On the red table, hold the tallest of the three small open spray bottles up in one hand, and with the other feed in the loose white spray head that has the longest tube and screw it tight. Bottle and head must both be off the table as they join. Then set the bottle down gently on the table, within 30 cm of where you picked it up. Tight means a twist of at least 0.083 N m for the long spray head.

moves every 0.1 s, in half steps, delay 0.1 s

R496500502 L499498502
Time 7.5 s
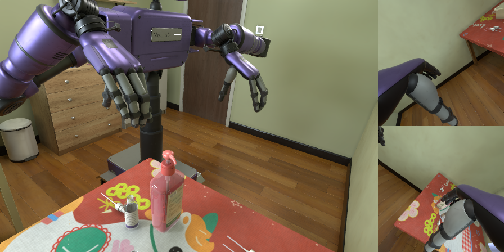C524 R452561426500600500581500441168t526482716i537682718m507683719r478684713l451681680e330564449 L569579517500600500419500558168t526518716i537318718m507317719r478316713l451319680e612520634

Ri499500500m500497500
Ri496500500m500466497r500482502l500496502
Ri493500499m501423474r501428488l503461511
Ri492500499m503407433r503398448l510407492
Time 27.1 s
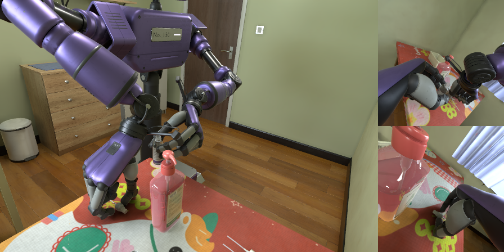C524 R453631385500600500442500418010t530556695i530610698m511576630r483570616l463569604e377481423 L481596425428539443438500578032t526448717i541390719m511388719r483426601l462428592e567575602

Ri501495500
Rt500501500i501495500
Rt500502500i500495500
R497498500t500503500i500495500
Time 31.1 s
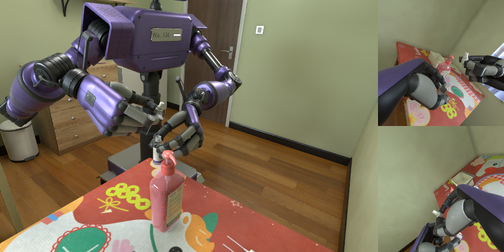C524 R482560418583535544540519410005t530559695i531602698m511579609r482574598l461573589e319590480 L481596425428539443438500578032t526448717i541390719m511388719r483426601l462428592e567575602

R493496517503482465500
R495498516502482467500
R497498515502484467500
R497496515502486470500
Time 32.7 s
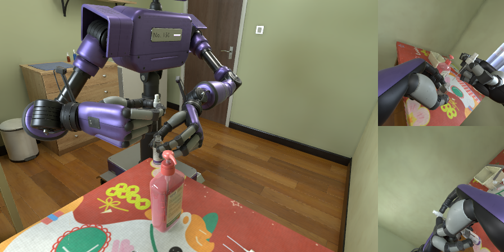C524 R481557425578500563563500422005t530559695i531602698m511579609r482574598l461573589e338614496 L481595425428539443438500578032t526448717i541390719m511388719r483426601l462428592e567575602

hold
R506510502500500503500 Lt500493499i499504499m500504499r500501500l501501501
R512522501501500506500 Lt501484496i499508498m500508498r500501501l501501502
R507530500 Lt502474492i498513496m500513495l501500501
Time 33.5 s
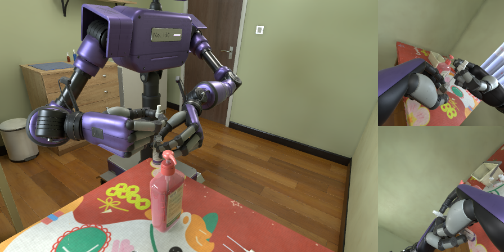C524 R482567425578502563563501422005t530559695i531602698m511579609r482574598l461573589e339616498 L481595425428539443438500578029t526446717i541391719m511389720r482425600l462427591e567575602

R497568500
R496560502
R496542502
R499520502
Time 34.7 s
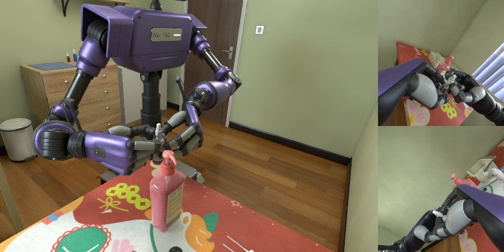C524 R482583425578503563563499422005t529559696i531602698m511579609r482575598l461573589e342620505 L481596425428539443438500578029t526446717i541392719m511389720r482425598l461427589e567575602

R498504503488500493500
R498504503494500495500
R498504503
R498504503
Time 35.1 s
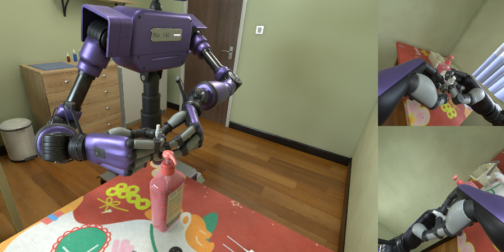C524 R482584426578505562562490422005t529559695i531602698m511579609r482575598l461573589e346623508 L481596425428539443438500578029t526446717i541392719m511389720r482425598l461427589e567575602

R498504503501498498500
R500502500
R502500497
R502500497
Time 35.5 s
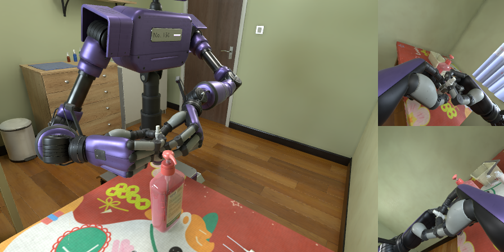C524 R482585426578504563563490423005t529559696i531602698m511579609r482575598l461573589e347623508 L481596425428539443438500578029t526446717i541392719m511389720r482425598l461427589e567575602

R501500496
R500500497502502501500
R501498498502502504500
R500500500507500508500
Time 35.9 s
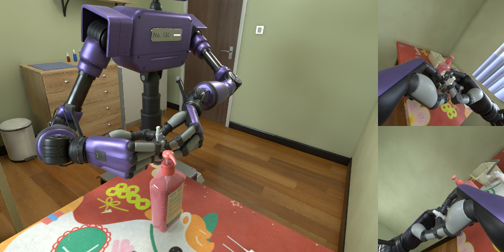C524 R483585425578504562563491422005t530559696i531602698m511579609r482575598l461573589e347623507 L482596425428539443438500578029t527446717i541391719m511389720r482425598l461427589e567575602

R500500500511500508500
R497502500511500508500
R495502504508500506500
R495500504505500504500
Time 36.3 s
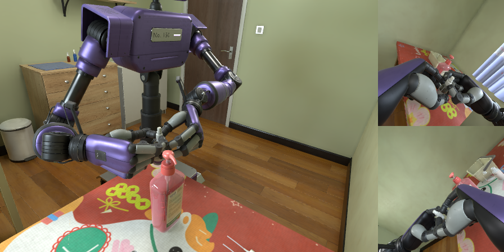C524 R483586425578504563563501422005t530558696i531602698m511579609r482575598l461573589e343620505 L482596425428539443438500578029t527446717i541391719m511389720r482425598l461427589e567575602

R495500504
R498500503
R498502503
hold
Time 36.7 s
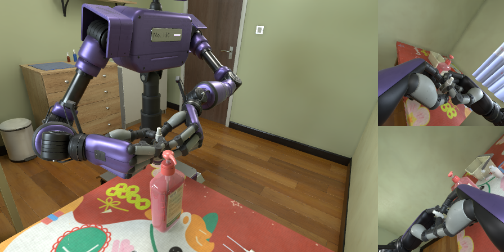C524 R482587425578504563563503422005t529559696i531602698m511579609r482575598l461573589e341620505 L481596425428539443438500578029t527446717i541391719m511389720r482425598l461427589e567575602

hold
hold
Rt500502499i500498499
Rt500499500i500499500l500500501
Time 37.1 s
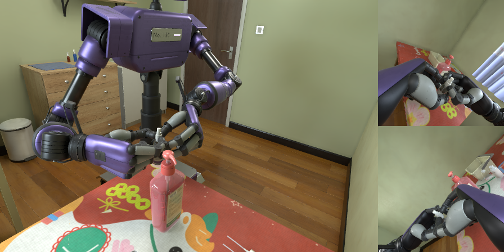C524 R482587425578504563563503422005t529559696i531602698m511579609r482575598l461573589e341620505 L481596425428539443438500578029t526446717i541391719m511389720r482425598l461427589e567575602

Rt500498500i500501500l500500501
Rt500497500i500503500l501500500
Rt500496500i500504500l501500500
Rt500494500i499509500m500499505r500499503l501499503
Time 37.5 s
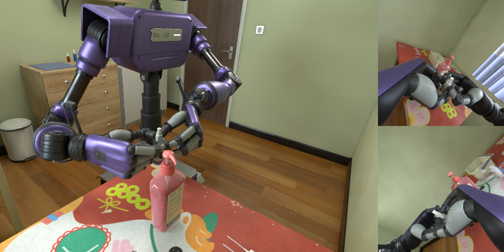C524 R482587425578504563563503422009t529556696i531604698m511579609r482575598l461573589e341620505 L481596425428539443438500578029t526446717i541391719m511389720r482425598l461427589e567575602

Rt500497500i498510500m500498512r501494506l502495505
Ri498509500m500497513r500497510l501498505
Rm499499512r500499506l501498509 Lt502473492i498514495m499515493
Ri499505501m499500508r500499504
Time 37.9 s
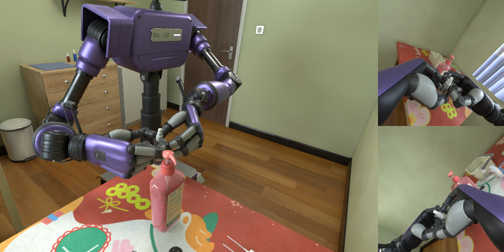C524 R482587425578504563563503422015t529552696i530612697m511575622r483571606l462570595e341620505 L482596425428539443437500578029t526446717i541391719m511389720r482425598l461427589e567575602

R500498500497500500500m500500504r500500504l501499507
R500498500494498505500m500501503r500500504l501500503
R500494497489494509500r500500504l501500503
R500492497482488514500m500501502r500500504
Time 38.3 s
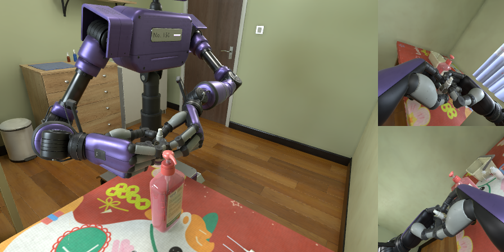C524 R482587426577508564564501423016t529552696i529613697m511576628r483571611l462569603e341619504 L482596425428539443437499578029t527446717i541391718m511389719r482425598l461427589e567575602

R501492498479486519500i499503502r500500504 L495498504498502499500
R501490498475484521500i499502502
R502488501472484522500
R503488500471484523500i499501501
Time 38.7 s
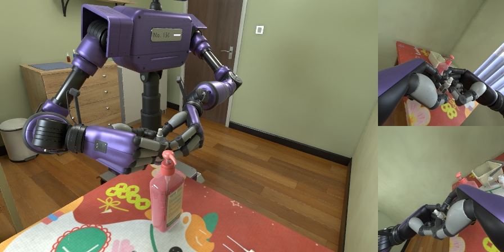C524 R482586425567528568572498430017t529552696i529614698m511576629r483570615l463569604e337611491 L482596425428539443438500578029t527446717i541391718m511390719r482425598l461427589e568575602

R502488501472484522500i499500501
R502488501472484522500
R503488502472486522500i500499500
R503488502473486520500
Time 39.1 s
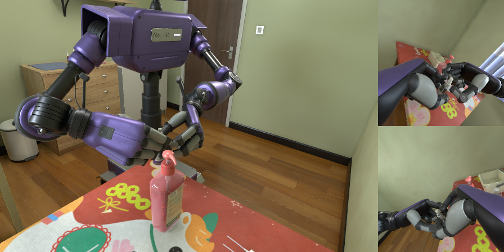C524 R482586425552552567580496440017t529552696i529614699m511576629r483570615l463569604e334599476 L482596425428539443438500578029t527446717i541392718m511390719r482425598l461427589e568575602

R502488504473484520500i500499500 L496498502
R502488504473484520500i500499500
R503488502473486520500
R502488504473486520500i500499499
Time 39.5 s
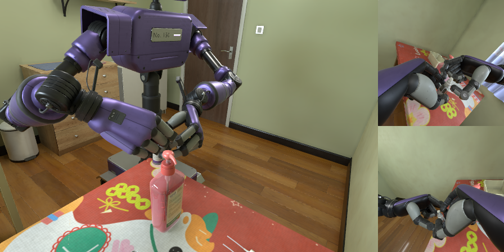C524 R482586425535572560587499451016t529552696i529613699m511576629r483570615l463569604e334586462 L481596425428539443438500578029t527446717i541392718m511390719r482425598l461427589e567575602

R501488506473484517500e512422437
R502490504471482513500 Lt501473492m500514495
R500490503471482509500
R501492506474480506500
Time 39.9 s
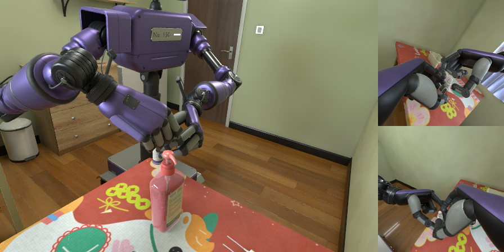C524 R482585425516587547593502464016t529552696i529613698m511576629r483570615l463569604e334569449 L481595425428539443438500579029t527446717i541392718m511389719r482425598l461427589e567575602

R500494507474476501500
R500494507474474501500
R501494506474476501500
R501492506476476499500
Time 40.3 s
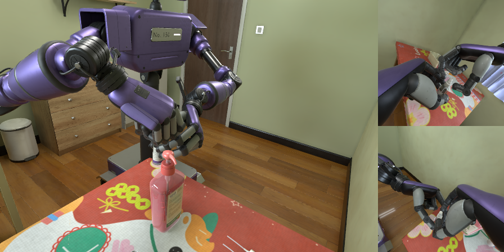C524 R481585424505595531598501483016t529552696i529613698m511576629r483570615l463569604e337560443 L481596425428539443438500579029t526446717i541392718m511389719r482425598l461427589e567575602

R500494507476474499500
R497494508476474499500
R497496508476474499500
R498496506478474499500
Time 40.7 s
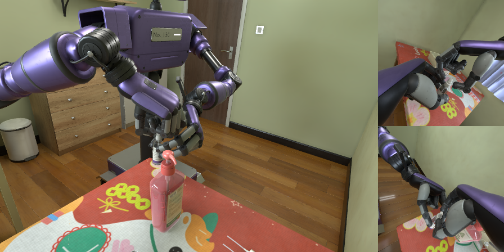C524 R481584424498599513600501503016t529552696i529613698m511576629r483570615l463569604e339554439 L481596425428539443438500579029t526446717i541392718m511389719r482425598l461427589e567575602

R498500506483472500500
R498504503488470499500
R498506503494468498500t500501500i500499500
R498508503500466497500t501504499i501496499m500500497r500500497l501500498
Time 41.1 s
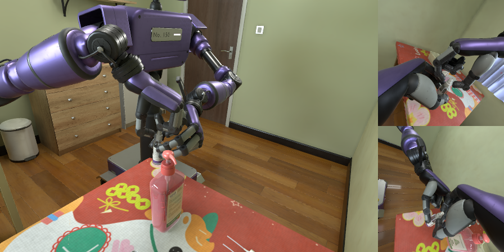C524 R482585424496600499597504525016t529552696i529613698m511576629r483570615l463569604e341551436 L482596425428539443438500578029t526446717i541392718m511389719r482425598l461427589e567575602

R498510503503466500500t500501499i500498499m499500500r499500500l501500500
R498510503503470500500t501504499i501495498m500500497r500500497l500500497
R497508500503476500500t500499500i500499500m500500502r500500501l500500501
R496506502503482500500t500502500i500497500m500500498r500501498l500500498
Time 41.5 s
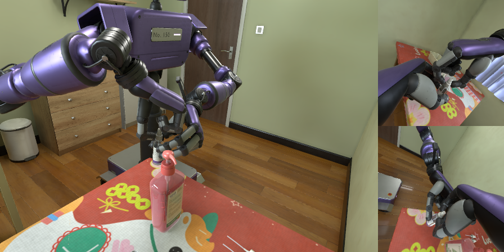C524 R482587424497600499587503549011t530556695i530609697m511576627r483570613l463569602e348554434 L482596425428539443438500578029t526446717i541392718m511389719r482425598l461427589e567575602

R498502503500490500500t499498501i499501501m500500503r500500503l501499502
Rr500500502
R496498502500502500500
hold
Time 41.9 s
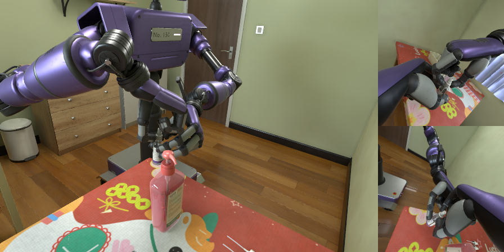C524 R482588424497600499584503555012t529554696i530610698m511575629r483570615l463568604e352556434 L481596425428539443438500579029t526446717i541392718m511389719r482425598l461427589e567575602

hold
hold
R498498503495500504500
R498498503490500507500
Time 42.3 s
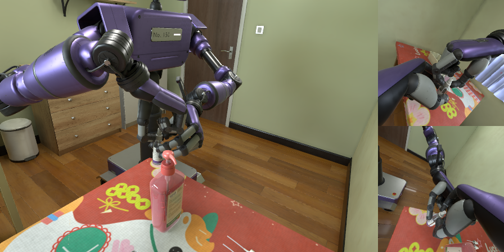C524 R482588424497600499584503554013t529554696i530611698m511575629r483570615l463568604e351556434 L481596425428539443438500579029t526446717i541392718m511389719r482425598l461427589e567575602

R499498504
hold
hold
hold
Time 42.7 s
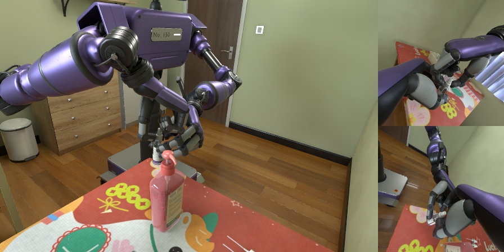C524 R482588424493600495584509554013t529554696i530611698m511575629r483570615l463568604e353554433 L481596425428539443438500579029t526446717i541392718m511389719r482425598l461427589e567575602

R496500502500500500500t500505500i500496500
Rt500506500i500495500
hold
Rt500497500i500495500
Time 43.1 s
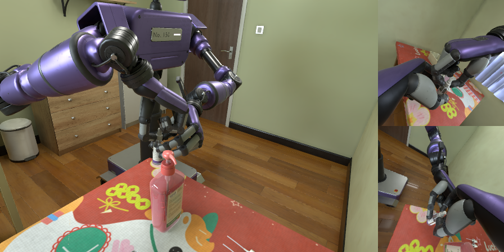C524 R482588424493600495584509554007t529558696i530607698m511575629r483570615l463568604e353554433 L481596425428539443438500579029t526446717i541392718m511389720r482425598l461427589e567575602

Ri500495500
Rt500497500i501495500
Ri501494500
Rt500502500i500498499
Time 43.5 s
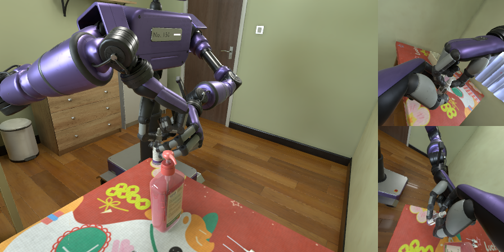C524 R482588424493600495584508554008t529555696i531603699m511575629r483570615l463568604e353554433 L481596425428539443438500579029t526446717i541392718m511389719r482425598l461427589e567575602

Rt501505499i501497498m500501498r500500498l500501498
Rt501508498i501494496m500499494r500500495l501500495
Rt501509497i501492496m500499494r500500495l501501495
Rm500500494r500500495l501501496
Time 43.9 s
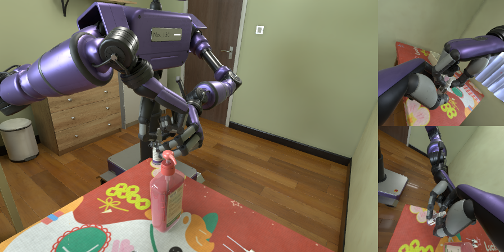C524 R482588424493600495584508554004t529558695i531602698m511575625r483570612l463568601e353554433 L481596425428539443438500579029t526446717i541392718m512389719r482425598l461427589e567575602

Rt501508498i502491497m500500494r500501495l501501496
Ri502491496m500500494r500501495l501501496
Rm500500495r499501495l501501496
Rm500500495r499501495l500501496
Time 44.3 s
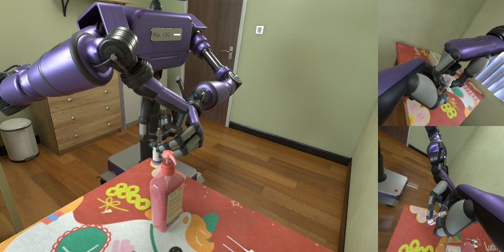C524 R482588424493600495584508554004t529558695i531601698m511575618r483571606l463570596e353554433 L481596425428539443438500579029t526446717i541392718m512389719r482425598l461427589e567575602

Rm500500495r499501495l500501496
Rt501508497m500501496r500501496l500501496
Rm500502497r500502497l500501497
hold
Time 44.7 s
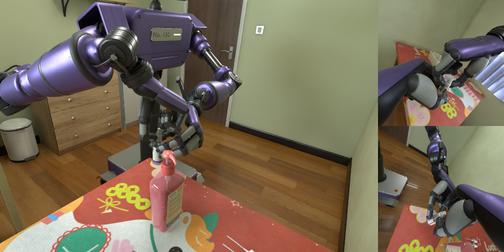C524 R482588424493600495584508554004t529559695i531601698m511576612r483572600l462572591e353554433 L481596425428539443438500579029t526446717i541392718m512389719r482425598l461427589e567575602

Rm500502498r499503498l500501499
hold
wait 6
R494496501
hold
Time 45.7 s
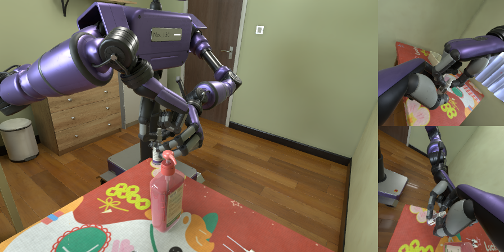C524 R482588424493600495584508554005t529559695i531601698m511579610r482574598l461573589e353554433 L481596425428539443438500579029t526446717i541392718m512389719r482425598l461427589e567575602

hold
R496498502
hold
Rt501509497i501492496m500500501r500500501l500500501
Rt500499499i500501499m500500503r500499503l500499502
Rt500495500i501505500m500499505r500499504l501499503
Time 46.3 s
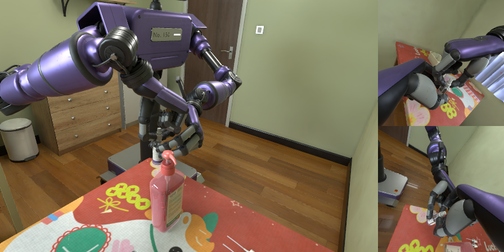C524 R482588424493600495584508554005t529559695i531601698m511579610r482574598l461573589e353554433 L481595425428539443438500579029t526446717i541392718m512389719r482425598l461427589e567575602

Rt496496500i505503500m500499505r500499504l501499504 Lm499515494
Rt489500500i510500500m500500504r500499503
Rt485505500i514495500m500500503r500499503l501499503
Rt486508500i513492500m500500503r500500503
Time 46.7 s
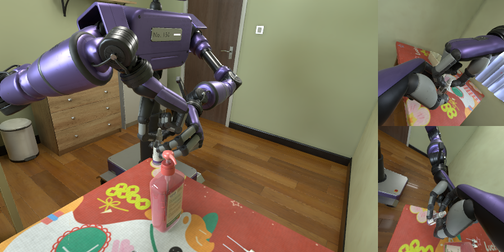C524 R482588424493600495584508554010t524555695i537605698m511578616r483573603l461572594e353554433 L482596425428539443438500579029t526446717i541392718m511389719r482425598l461427589e567575602

Rt494508500i506492499l501500502
Rt502509499i498491498m500500502r500500502
Rt507510498i493490496
Rt509507499m500500502l500500501
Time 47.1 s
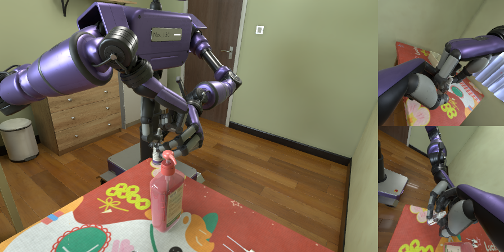C524 R482588424493600495584508554000t513565695i548596697m511578619r483573606l462571596e353554433 L481596425428539443438500579029t526446717i541392718m511389719r482425598l461427589e567575602

Rt509506499i495493497r500500501
Rt510505498i495493496
Rt510505498i493493496l501500501
Rt512505497i493493495
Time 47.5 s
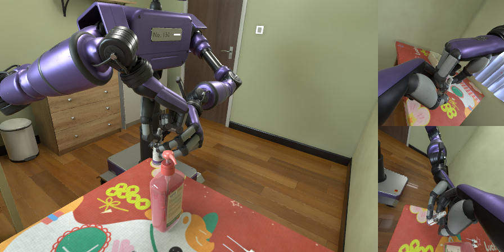C524 R482588424493600495584508554000t515565696i545596698m511578621r483572608l461571597e353554433 L481596425428539443438500579029t526446717i541392718m511389719r482425598l461427589e567575602

Rt513506496i493493495m500500501r500500501
Rt513507496i493492495
Rt511509496i494491495
Rt509510496
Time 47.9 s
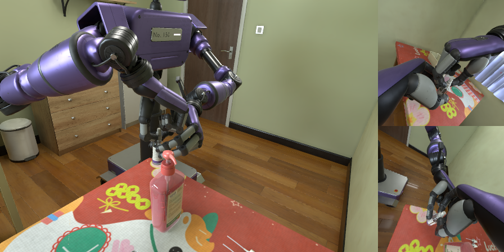C524 R482588424493600495584508554003t525559696i536601699m511578621r483573608l462571598e353554433 L481596425428539443438500579029t526446717i541392718m511389719r482425598l461427589e567575602

Rt503500499i498500499
Rt501498499i499503500
Rt500496500i499505500
Rt498496500i501503500
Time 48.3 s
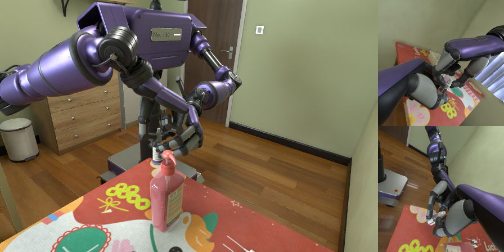C524 R482588424493600495584508554007t531557696i531603698m511578622r483573609l462571598e353554433 L481596425428539443438500579029t526447717i541392718m511389719r482425598l461427589e567575602

R496500502t491499500i507501500
Rt485504500i514496500
Rt483508500i515493500
Rt489508500i510492499
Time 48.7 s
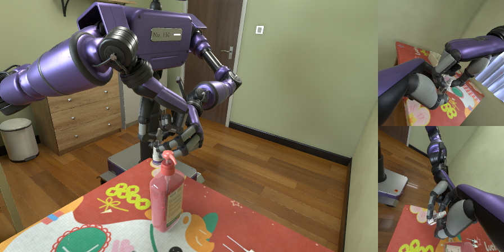C524 R482588424493600495584508554009t522556696i539605699m511578622r483573609l462571598e353554433 L482596425428539443438500579029t526446717i541392718m511389719r482425598l461427589e567575602

Rt498508499i501492498
Rt506510498i495490497
Rt509510497i494489496
Rt509506499i495492497
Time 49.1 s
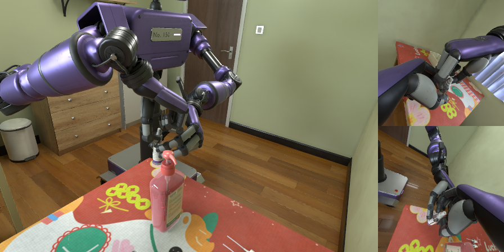C524 R482588424493600495584508554000t513566695i546596698m511578622r483573609l462571598e353554433 L481596425428539443438500579029t526446717i541392718m511389719r482425598l461427589e567575602

Rt509505498
Rt510504498i494493496
Rt511505497i493494495 Lt503473492
Rt513505497i492494495
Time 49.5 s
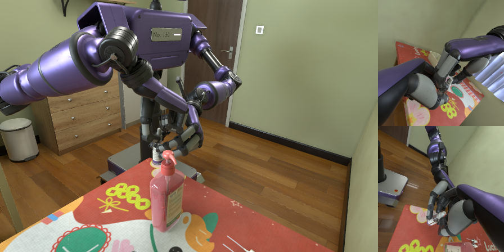C524 R482588424493600495584508554000t515564696i544596699m511578622r483573609l462571598e353554433 L481596425428539443438500579029t526446717i541392718m511389719r482425598l461427589e567575602

Rt513507496i492493495
Rt512508496i494492495
Rt510510496i496491495
hold
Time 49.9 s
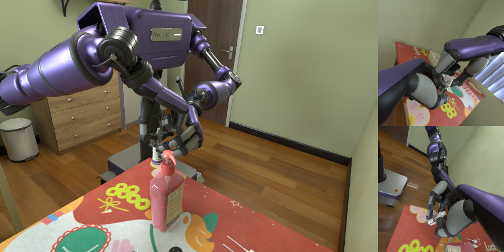C524 R482588424493600495584508554004t526559696i534601699m511578622r483573609l462571598e353554433 L481595425428539443438500579029t526447717i541392718m511390719r482425598l461427589e567575602

Rt502499500i498501500
Rt501496499i499504500
Rt500495499i499505499
Rt495497499i505502499
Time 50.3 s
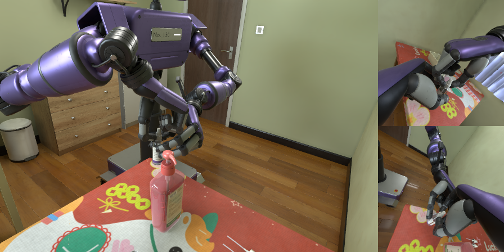C524 R482588424493600495584508554007t530557696i531603699m511578622r483573609l462571598e353554433 L481596425428539443438500579029t526447717i541392718m511390719r482425598l461427589e567575602

Rt487502500i512498500
Rt483507500i516494500
Rt486508500i513492500
Rt494508500i504492499
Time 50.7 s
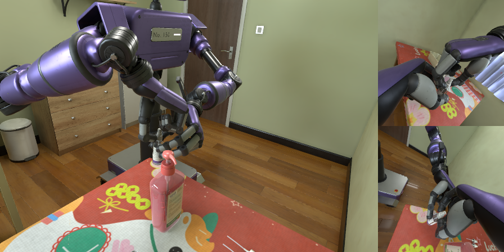C524 R482588424493600495584508554007t518557695i543603698m511578622r483573609l462571598e353554433 L482596425428539443438500579029t526447717i541392718m511390719r482425598l461427589e567575602

Rt503509499i497491498
Rt508511498i493489496
Rt509507499i494492497
Rt509506498
